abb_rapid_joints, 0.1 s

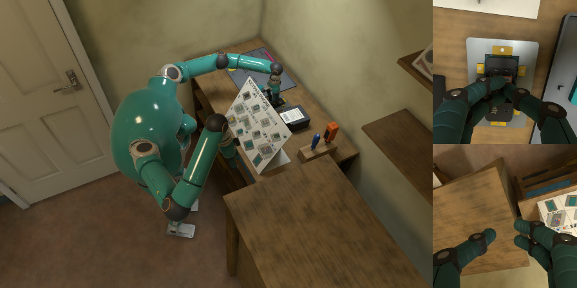R joints 102 79 -41 111 109 -113 -42, 391 -256 1236, 26 2 -97, -23 97 -4, 22, tips 0 -20 145, 12 19 146, -12 19 147. L joints 65 59 -45 63 -105 91 137, 559 413 877, 0 0 -100, -55 83 0, 0, tips 0 7 146, 12 -7 146, -12 -5 147. Torso joints 475. Base. Camera 421 -908 2275, -9 57 -82, 99 11 -3
T_ROB_R: MoveAbsJ [102.4,79.4,-41.3,110.9,109.3,-113.0,-41.9], vmax, fine, tool0;
T_ROB_R: g_MoveTo 22.0;
T_ROB_R: Set_thumb [0.0,-20.0,145.4];
T_ROB_R: Set_index [11.5,19.3,146.1];
T_ROB_R: Set_middle [-11.5,19.0,146.5];
T_ROB_L: MoveAbsJ [65.4,59.1,-45.3,63.1,-104.6,91.3,137.3], vmax, fine, tool0;
T_ROB_L: g_MoveTo 0.0;
T_ROB_L: Set_thumb [0.0,7.0,145.5];
T_ROB_L: Set_index [11.5,-7.4,146.0];
T_ROB_L: Set_middle [-11.5,-5.3,146.5];
Set_torso [475.2];
Set_base [0.0,0.0,0.0];

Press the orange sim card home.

T_ROB_R: g_MoveTo 22.2;
T_ROB_R: Set_thumb [0.0,-19.6,145.5];
T_ROB_R: Set_index [11.5,18.7,146.3];
T_ROB_R: Set_middle [-11.5,19.2,146.6];
T_ROB_L: MoveAbsJ [65.3,59.0,-45.4,63.1,-104.7,91.2,137.4], vmax, fine, tool0;
T_ROB_L: Set_thumb [0.0,4.5,144.4];
T_ROB_L: Set_index [11.5,-7.2,145.6];
T_ROB_L: Set_middle [-11.5,-4.4,146.5];
